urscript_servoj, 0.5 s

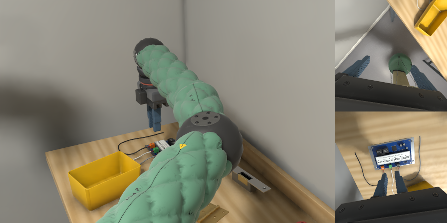R joints 96 1 -93 52 96 -92 82, 963 149 99, -1 0 -100, -52 -85 1, 21. L joints -10 128 27 126 128 -78 45, 547 338 291, 0 0 -100, 0 -100 0, 110. Torso joints 544. Camera -7 -557 689, 75 51 -42, 54 -84 -5
servoj([1.6742, 0.0240, -1.6168, 0.9073, 1.6808, -1.5995, 1.4340]) # right
rq_move(207) # right
servoj([-0.1711, 2.2390, 0.4698, 2.1966, 2.2356, -1.3694, 0.7775]) # left
rq_move(0) # left
set_torso([0.544])

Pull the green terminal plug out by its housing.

servoj([1.6459, 0.0245, -1.6220, 0.9140, 1.6553, -1.5731, 1.4837]) # right
servoj([-0.1705, 2.2379, 0.4694, 2.1969, 2.2356, -1.3694, 0.7770]) # left
